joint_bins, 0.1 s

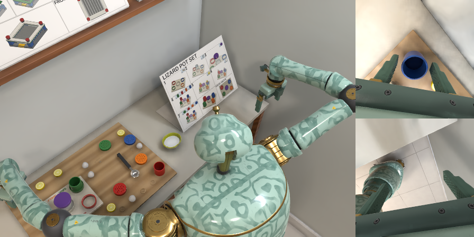R joints 40 130 -26 124 152 -94 39, 305 -458 185, -1 1 -100, 0 -100 -1, 110. L joints 96 56 -82 47 110 -99 65, 594 585 44, 13 12 -98, 69 -72 0, 65. Torso joints 260. Base. Camera -231 405 1199, 52 -37 -77, -58 -81 0

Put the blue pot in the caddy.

128 128 128 128 128 128 128 255 128 128 128 128 128 128 128 150 128 128 128 128
